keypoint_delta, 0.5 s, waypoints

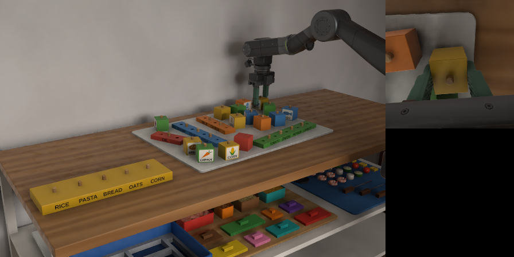R 288 495 1779, 0 100 -1, 77 0 64, 43. Base. Camera 541, 0 33 94, 100 -1 0

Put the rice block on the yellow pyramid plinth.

R485411466510500504490500497
